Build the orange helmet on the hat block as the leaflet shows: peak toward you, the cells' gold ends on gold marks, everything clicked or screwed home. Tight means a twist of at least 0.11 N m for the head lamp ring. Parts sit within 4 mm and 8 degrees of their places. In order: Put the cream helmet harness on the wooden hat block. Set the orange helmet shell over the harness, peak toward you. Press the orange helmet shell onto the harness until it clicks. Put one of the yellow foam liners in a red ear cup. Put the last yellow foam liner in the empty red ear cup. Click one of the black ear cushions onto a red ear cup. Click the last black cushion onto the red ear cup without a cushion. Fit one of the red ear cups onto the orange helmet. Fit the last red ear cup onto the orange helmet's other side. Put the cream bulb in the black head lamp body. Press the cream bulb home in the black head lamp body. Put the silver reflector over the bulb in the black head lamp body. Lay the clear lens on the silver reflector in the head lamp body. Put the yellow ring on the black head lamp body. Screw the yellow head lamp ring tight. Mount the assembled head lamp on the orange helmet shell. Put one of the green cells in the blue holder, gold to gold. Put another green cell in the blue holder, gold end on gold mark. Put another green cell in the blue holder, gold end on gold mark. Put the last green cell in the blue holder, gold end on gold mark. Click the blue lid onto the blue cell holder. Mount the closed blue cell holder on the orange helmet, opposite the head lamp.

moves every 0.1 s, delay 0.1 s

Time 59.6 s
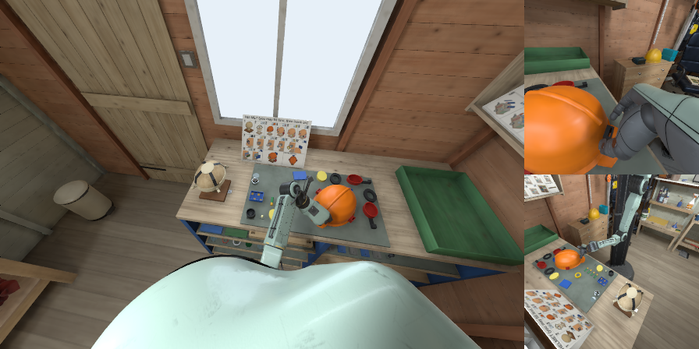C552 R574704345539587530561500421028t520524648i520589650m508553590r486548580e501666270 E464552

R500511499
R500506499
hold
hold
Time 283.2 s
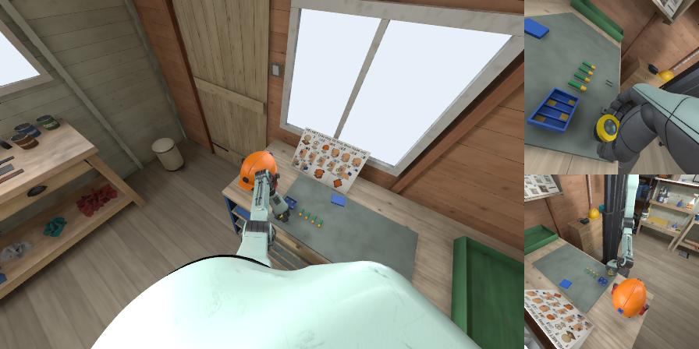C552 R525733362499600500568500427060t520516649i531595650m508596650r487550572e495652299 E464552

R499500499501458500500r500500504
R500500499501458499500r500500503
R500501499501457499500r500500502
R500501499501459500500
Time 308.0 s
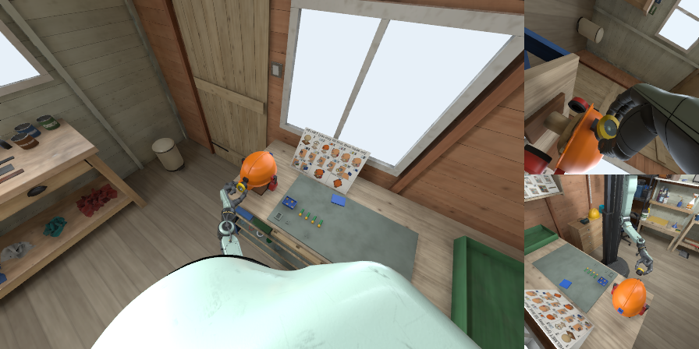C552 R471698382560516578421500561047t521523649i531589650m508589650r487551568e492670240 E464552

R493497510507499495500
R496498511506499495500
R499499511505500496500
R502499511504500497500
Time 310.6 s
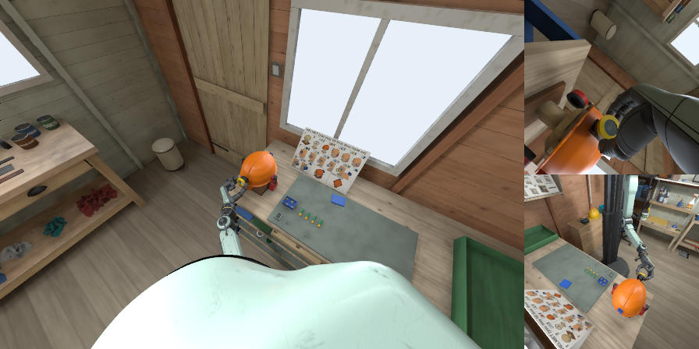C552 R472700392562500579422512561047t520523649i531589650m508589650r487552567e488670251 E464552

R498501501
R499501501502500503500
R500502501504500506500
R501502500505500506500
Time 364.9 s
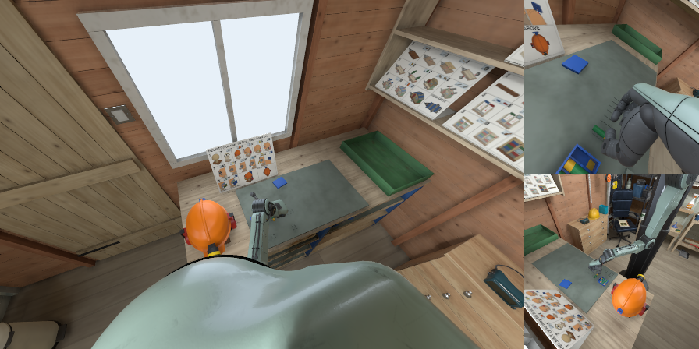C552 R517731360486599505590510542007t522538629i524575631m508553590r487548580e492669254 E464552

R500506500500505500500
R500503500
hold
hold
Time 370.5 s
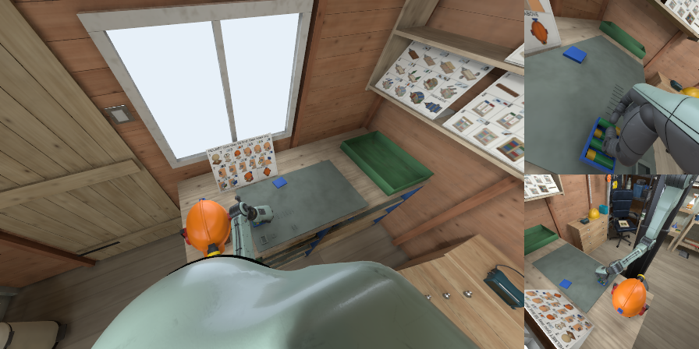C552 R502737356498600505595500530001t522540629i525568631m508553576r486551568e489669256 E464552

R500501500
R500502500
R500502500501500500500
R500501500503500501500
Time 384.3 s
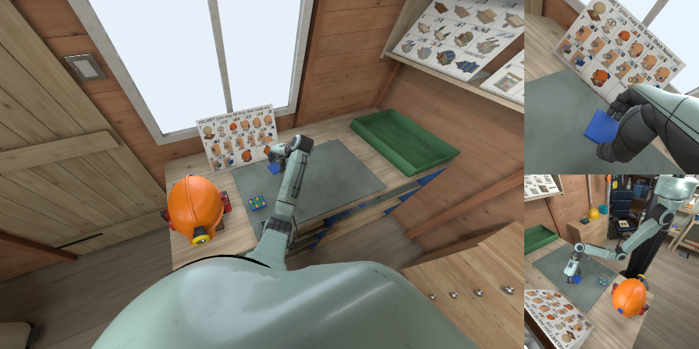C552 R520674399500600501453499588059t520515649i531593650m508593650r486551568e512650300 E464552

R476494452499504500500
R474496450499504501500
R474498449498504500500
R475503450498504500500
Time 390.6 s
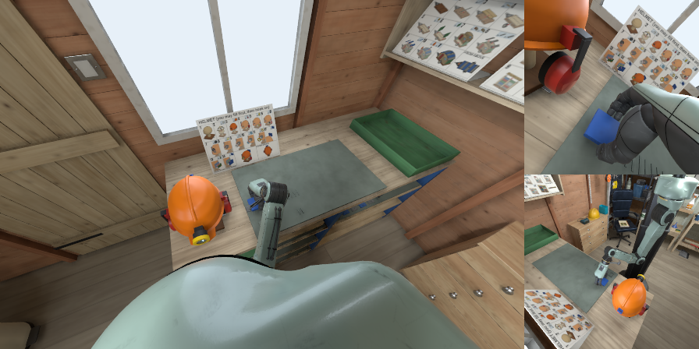C552 R495685356499600499462500592062t520513649i531594650m508594650r486551568e494669256 E464552

R500500500t500495500i500508500m500508499r500499503
Ri500507500r500498507
Rt500498500i500504500m500504500r500497508
Rt499501500r500498508
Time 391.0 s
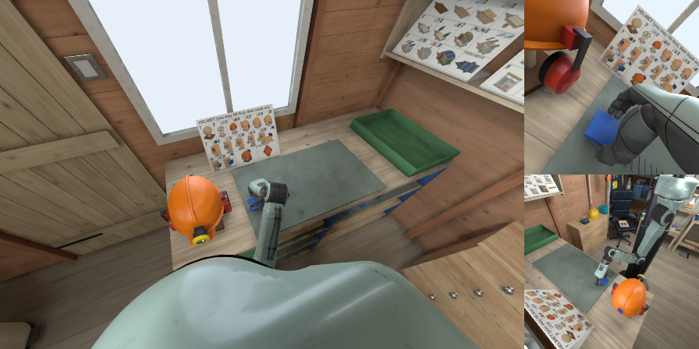C552 R495685356499600499462500592072t520510648i531601650m508601649r487550571e494669256 E464552

hold
Rr500500503
Rr500500502
hold
hold
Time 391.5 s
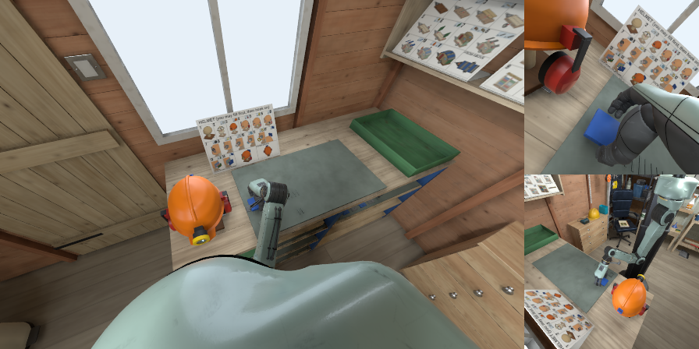C552 R495685356499600499462500592072t519510648i531601650m508602650r487548579e494669256 E464552

R500495500
R500489500
R500487500
R500489500
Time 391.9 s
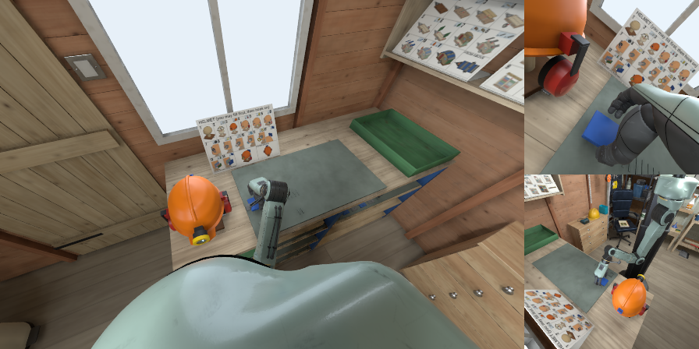C552 R495682356499600500462500592072t519510648i531601650m508602650r487548580e495669257 E464552

R500494500
hold
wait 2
Rt500498501i499504501m499494498
Rt500490501i495512501m498478488
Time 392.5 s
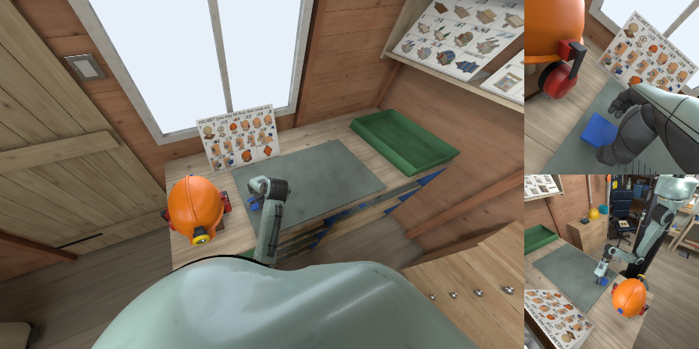C552 R495680356499600499462500592072t519510648i531602650m508602650r487548580e495669259 E464552

Rt500483500i493517500m499456464
Rt500481499i491515499m500459448
Rt500486498i493512497m502476455
Ri496506498
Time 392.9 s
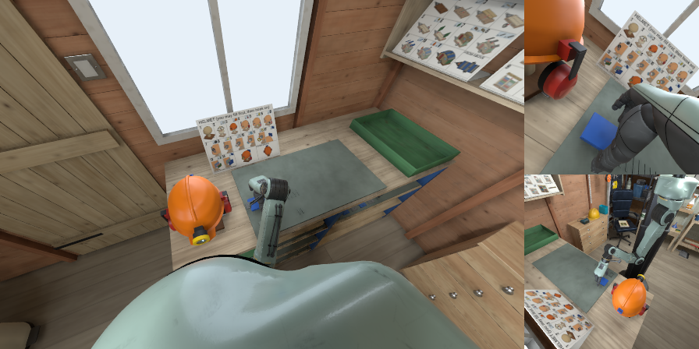C552 R495680356499600499462500592078t519491648i522621650m507555605r487548580e495669259 E464552

Rm500499492
hold
Rm500500499
R500499500
R500496500
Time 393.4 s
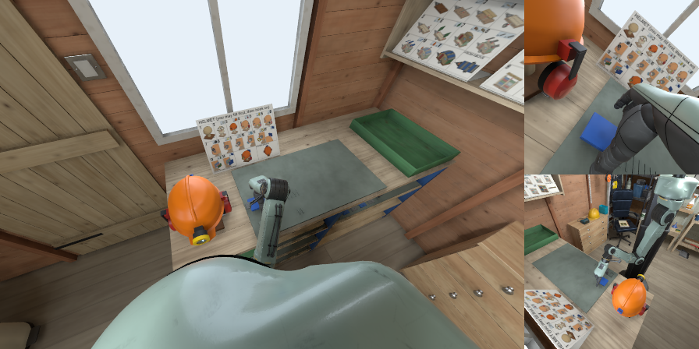C552 R495680356499600499462500592083t519487647i520625648m508552590r487548580e495669259 E464552

R500492500e500493499
R500488500e500486498
R500484500e500482498
R500480499e500481500
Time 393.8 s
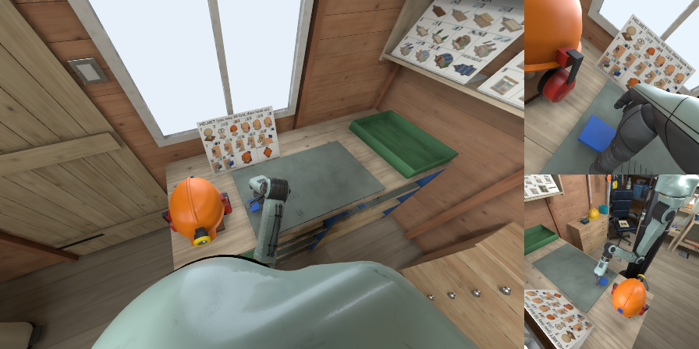C552 R495680356499600499462500592083t519487647i520625648m508552590r487548580e495669259 E464552

R500475500e500480502
R500475500e500479502
R500477500e500479501
R500480500e500480500
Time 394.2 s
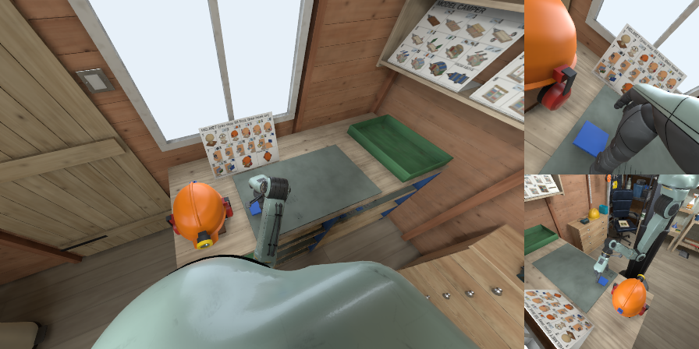C552 R495678355499600500462500592083t519487647i520625648m508552590r487548580e495670260 E464552

R500480500e500480500
R500480500e500480499
R500479500e500480500
R500480500e500480499
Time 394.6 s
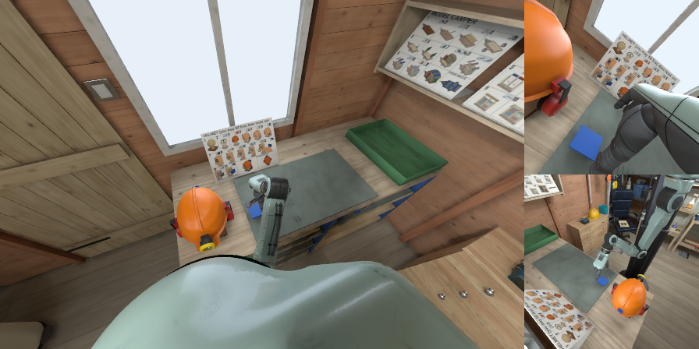C552 R495678356499600499462500592083t519487647i520625648m508552590r487548580e495670260 E464552

R500480500e500480499
R500481500e500480499
R500480500e500480499
R500479500e500480499
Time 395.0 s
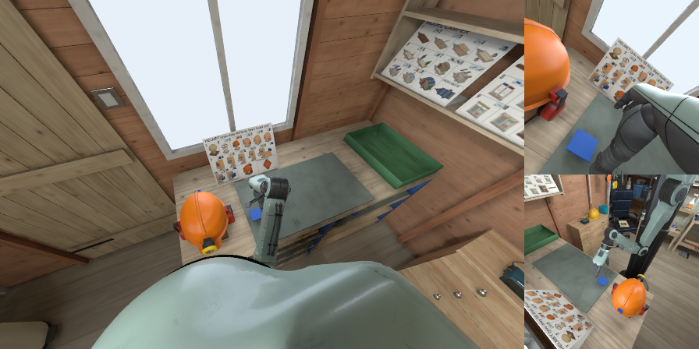C552 R495678356499600499462500592083t519487647i520625648m508552590r487548580e495670260 E464552

R500480500e500480499
R500480500e500480499
R500480499e500480499
R500479500e500480500
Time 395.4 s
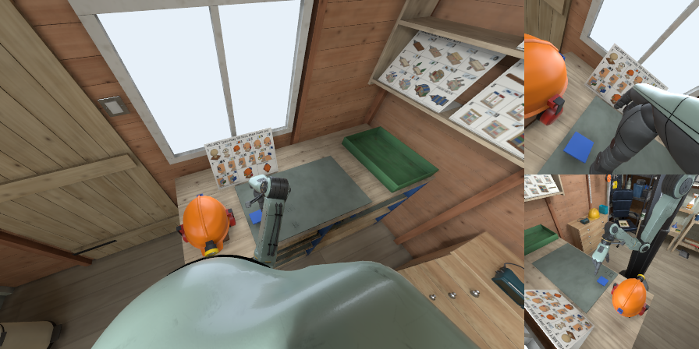C552 R495678356499600499462500592083t519487647i520625648m508552590r487548580e495670260 E464552

R500480500e500480500
R500480500e500480499
R500479500e500480499
R500480500e500480499
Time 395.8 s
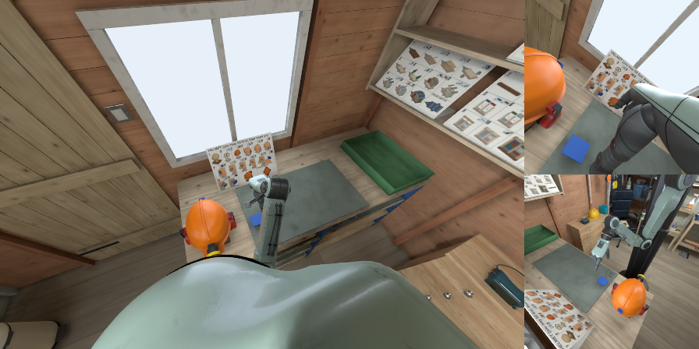C552 R495678355499600499462500592083t519487647i520625648m508552590r487548580e495670260 E464552

R500480500e500480499
R500482500e499480498
R500485500e499480496
R500491500e499487497
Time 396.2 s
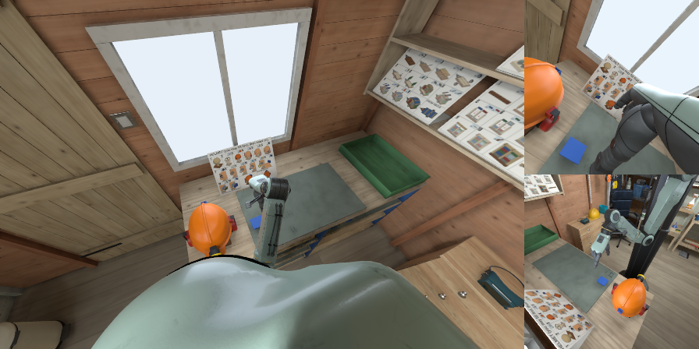C552 R495679356499600499462500592083t519487647i520625648m508552590r487548580e495670260 E464552

R500495500e500495499
hold
hold
hold
hold
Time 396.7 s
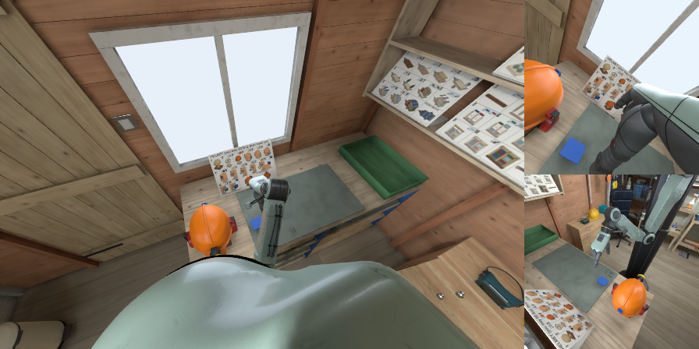C552 R495680355499600499462500592083t519487647i520625648m508552590r487548580e495669259 E464552

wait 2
R499503500500503499500t500506501i500493502
R499508501501507498500t500509501i500490502
R498515501502513496500t500509501i500491501
R497522501502518494500t500506500i500494500
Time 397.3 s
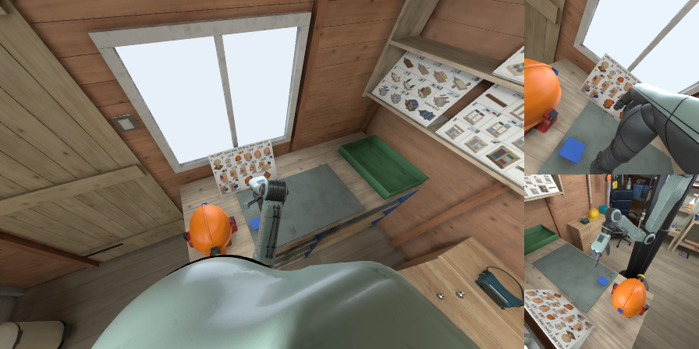C552 R495682356500600500467500594074t519492648i520619650m508552590r487548580e494669257 E464552

R497527501501523493500t500503500i500498500
R497531503501526492500t500513501i500489501m500500497r500501498
R497533504501527491500t500504500i500497500m500500499r500501500
R497534504500527491500t500499500i500501500
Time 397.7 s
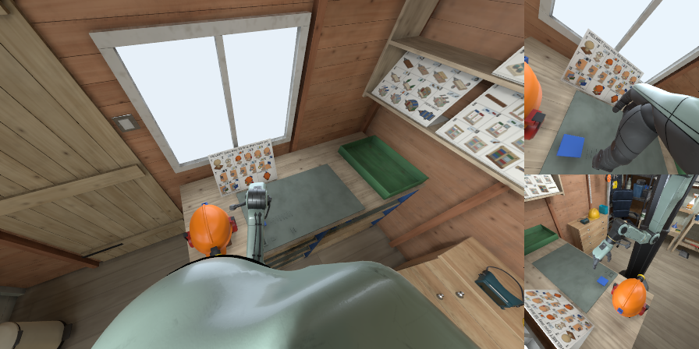C551 R494693357510599499500501600063t519500649i520611650m508552589r487548579e491670249 E464552

R497534504499527491500m500500502r500500501
R497533504498527491500m500500501
R497533504497527492500
R497532505496527492500
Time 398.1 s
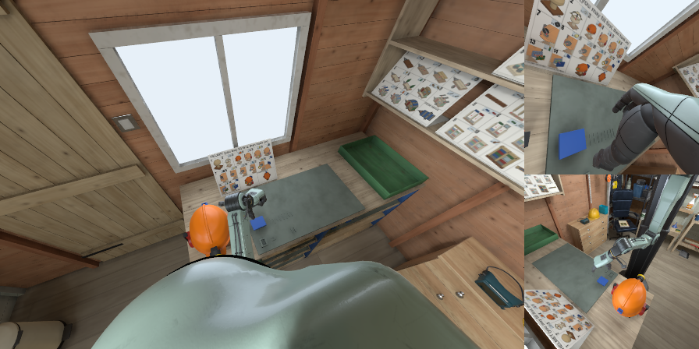C552 R494708358521597490541501591064t519500649i520612650m508552590r487549580e489670252 E464552

R498530505496524493500
R498527505496522495500
R499525504496521496500
R499523504495519496500
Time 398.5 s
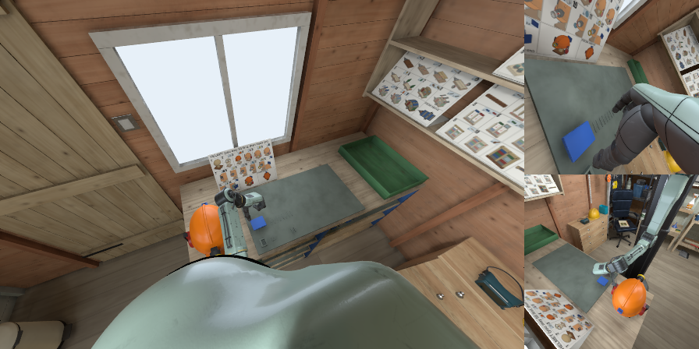C552 R493722359524594475572500569064t519500649i520612650m508552590r487549580e484667267 E464552

R499523503495517497500
R499522503496515498500
R500521503497513498500
R500516502498509498500
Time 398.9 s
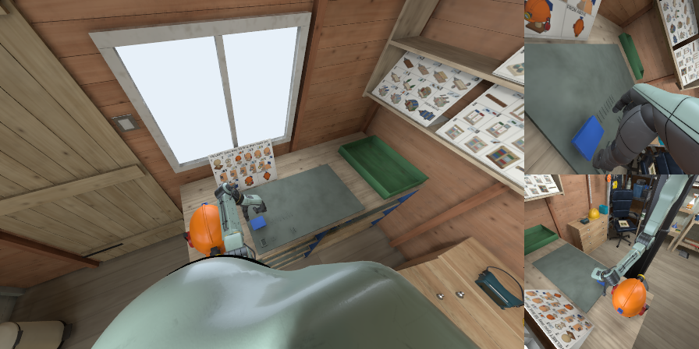C552 R493732360520590462588500547064t519500649i520612650m508552590r487549580e479661283 E464552

R500510500499505499500
R500505499
hold
hold
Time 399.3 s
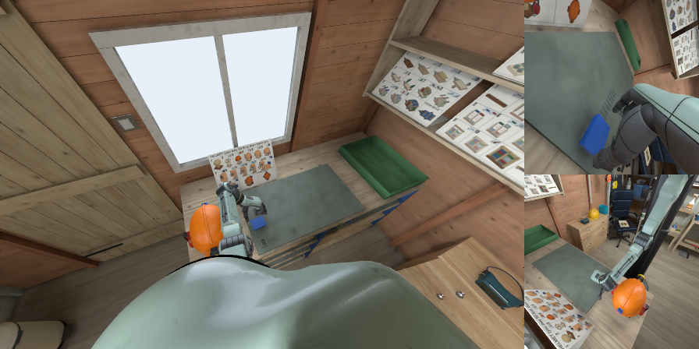C552 R493738360518589458592499538064t519500649i520612650m508552590r487549580e477657291 E464552

hold
hold
R500505501
R500511500500499501500
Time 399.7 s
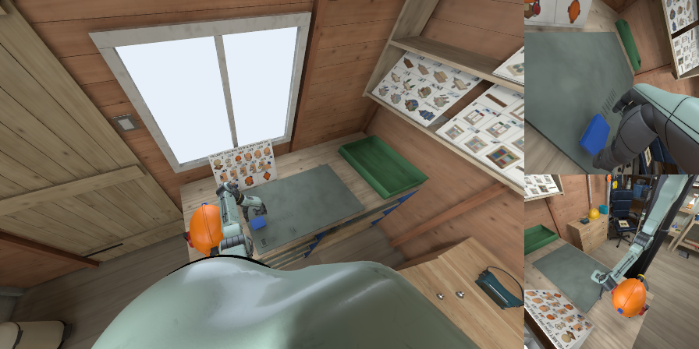C552 R493738361518589458592499538064t519500649i520612650m508552590r487549580e477657291 E464552

R499516500
R499520500500500501500
R499518500
R500513501
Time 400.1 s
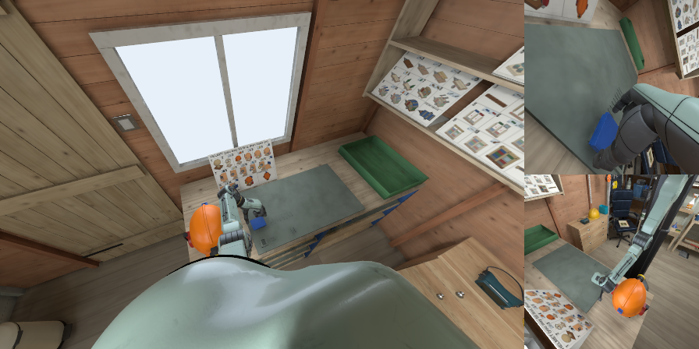C552 R492746361517589458592501539064t519500649i520612650m508552590r487549580e477655294 E464552

R500508500500500500500
R500504500
hold
hold
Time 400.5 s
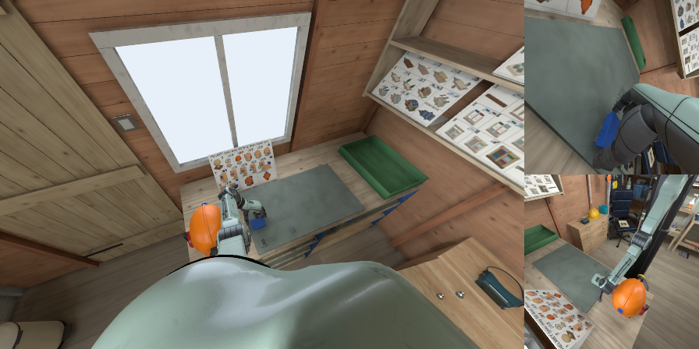C552 R492749361517589458592501539064t519500649i520612650m508552590r487549580e476652298 E464552

Rt500501500
Rt500505500i500496500
R500501500t500508500i500493500
Rt500510500i500490500
Rt500502500i500499500m500500499
Rt500504500i500497500m500500497r500500497
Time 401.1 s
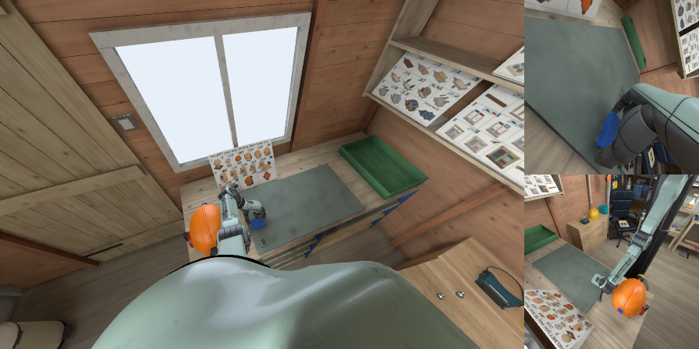C552 R492749361517589458592501539053t519507649i520606650m508552590r487549580e476652298 E464552

Rm500500496
Rt500505500i500496500m500500496r500500496
Rt500505500i500496500m500500496r500500497
Ri500495500m500500496r500500497
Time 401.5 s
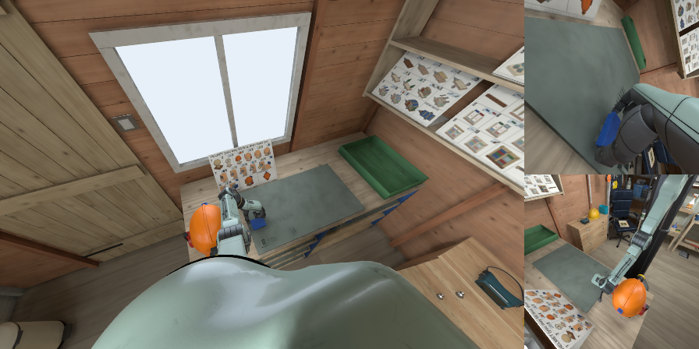C552 R492749361517589458592501539052t520508649i520605650m508552585r487549576e476652298 E464552

Rm500500496r500500497
Rm500501497r500501497
hold
R500499500
R500497499t500504500i501496500
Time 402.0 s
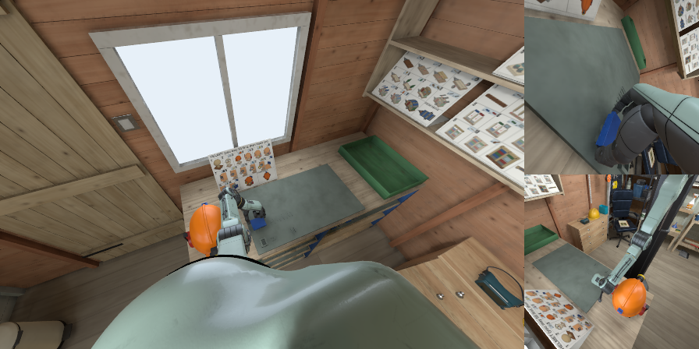C552 R492749361517589458592501539052t520508649i519605650m508553580r487550572e476652298 E464552

R500494498i501497500m500500501
R501490496i500497500r500500501
R503486495t500503500m500499502
R504485493
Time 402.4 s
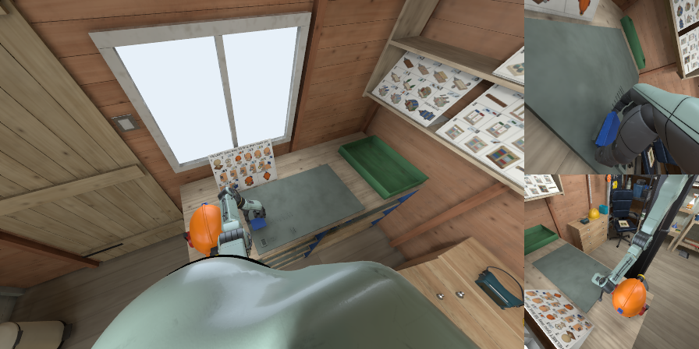C552 R492746360517589458592501539052t520508649i520605650m508553581r487550572e477655294 E464552

R503484493i500497500r500500501
R502484496
R501483499m500500501
R501483499
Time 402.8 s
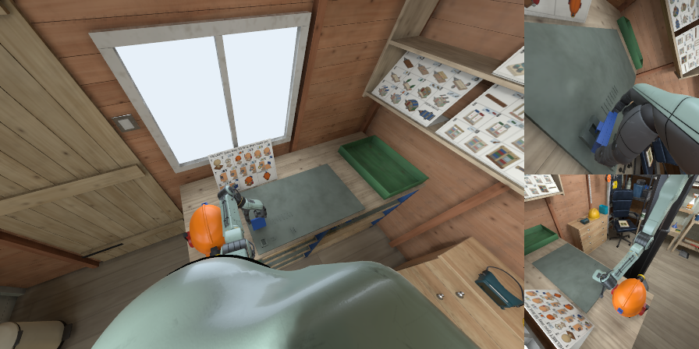C552 R494739357517589458592501539052t520508649i519605650m508552582r487550573e479659287 E464552

R502483500
R503482502
R504482502499500499500
R506483502498500499500
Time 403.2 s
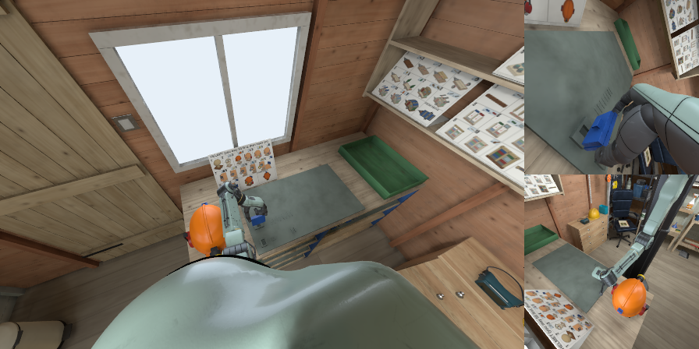C552 R495732357517589458592501539052t520508649i520605650m508552583r487550573e480660285 E464552

R508482504497500499500
R514478507495500498500
R519475509493500497500
R523474511490500495500
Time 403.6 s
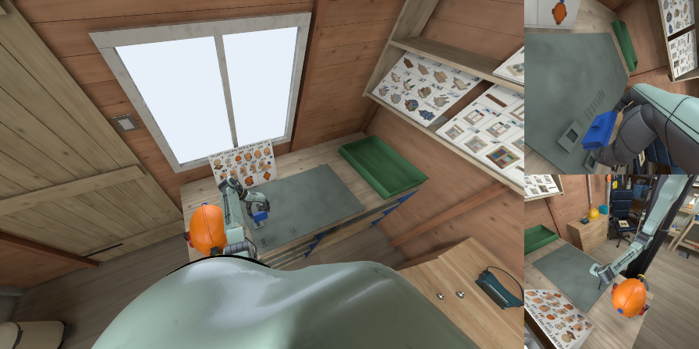C552 R499723359519587454592501539052t520508649i520605650m508552583r487550573e481659287 E464552

R524475512488500494500
R518480510490500496500
R512487506494500497500
R506494502497499498500
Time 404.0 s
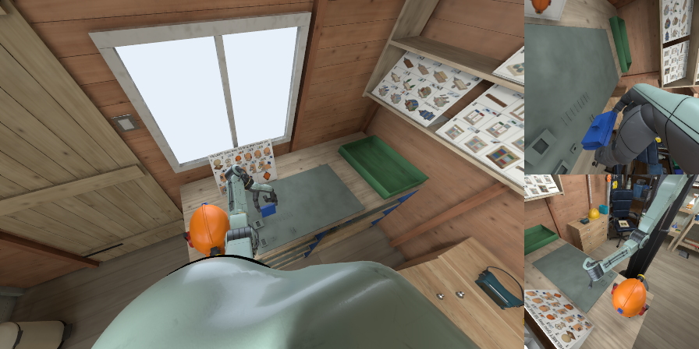C552 R509712363523578441592501539052t520508649i520605650m508552583r487550573e482653297 E464552

hold
Rt498503500r500499501
hold
hold
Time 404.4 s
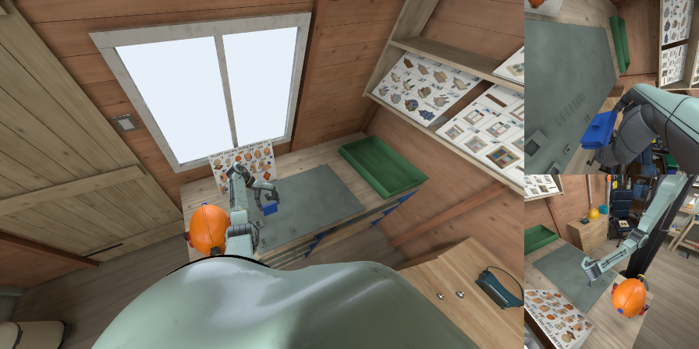C552 R510711363525576439592501539052t520508649i520605650m508552583r487550573e482652299 E464552

hold
R497499500501498500500t500505500i500495500m500500501
R493498501501494500500t501513500i501487500m501500500
R487498502502489501500t501523498i502478499m500501498r500501498
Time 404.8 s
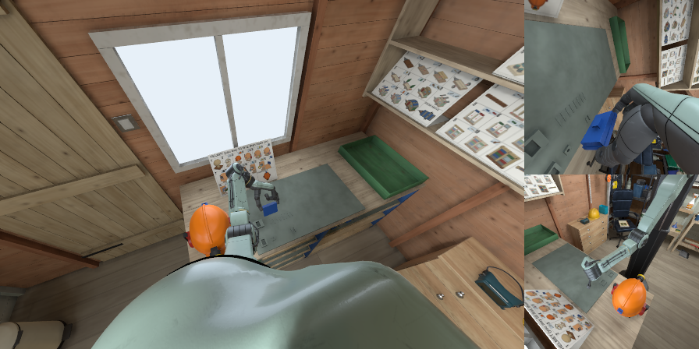C552 R510711363526576440591501540052t519508649i520605650m508552583r487549574e482653298 E464552

R483497502503485502500t501527497i502474498m500500496r500501497
R479497502503482502500t501528497i502472498
R476496502504479503500t501526498i502474498m500500496r500501497
R475496502504478504500t501523498i502476498r500501497
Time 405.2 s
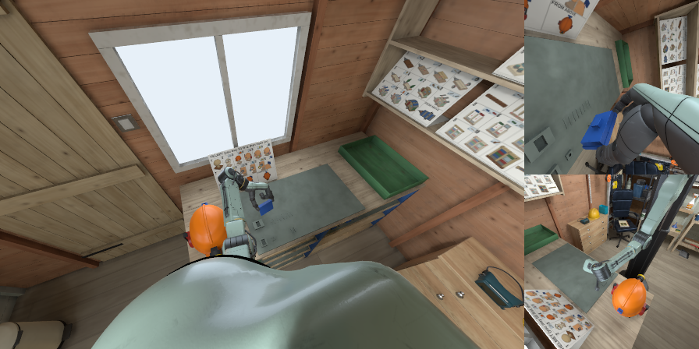C552 R503710365536579450580501560049t519510649i520604650m508553580r487550571e480658289 E464552

R476497503503478504500t502521498i502478498m500501497r500501497
R477497503503478504500i501479499m500501498r500501498
R476497503503477504500t501520498i501480499
R476497503503477504500t500518499i501482499
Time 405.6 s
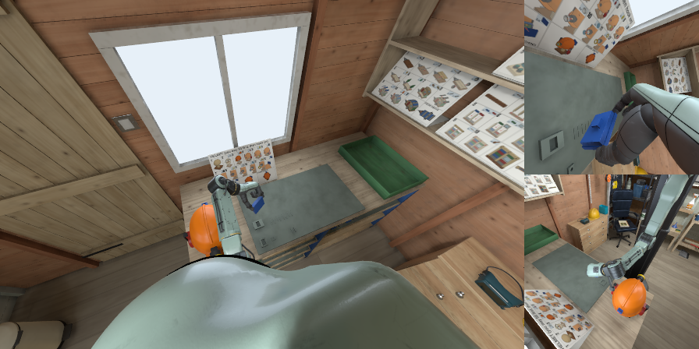C552 R493709368546583469555501583050t520509649i520603650m508554576r486551568e480663277 E464552

R477497502502478505500t500517499i501483499
R477497502501478505500t500516499i501484499
R477497503501478505500i501485500
R478497503501478506500t500515499
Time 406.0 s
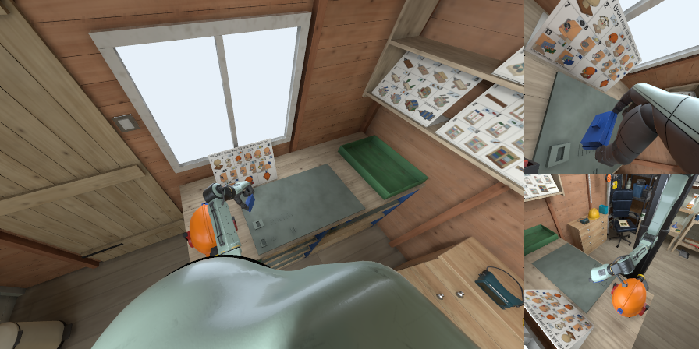C552 R482707370548587488523501597051t520509649i519604650m508554576r486552568e482667267 E464552

R478497503501478506500i501486500
R478496503500477506500t500516499i501484499
R478497503499477506500t501519499i502480499
R479497504499478506500
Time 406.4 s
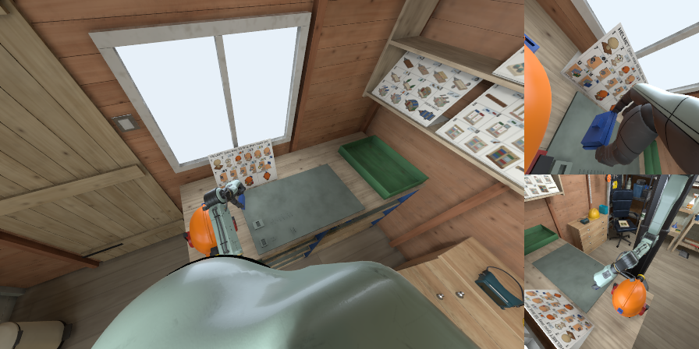C552 R472706372542590505488500599051t519510649i519604650m508554576r486552568e484668261 E464552

R479497504499478505500i502482499
R478497504498477505500t500517499
R478497504497477505500i501483499
R479497504497478505500t500516499
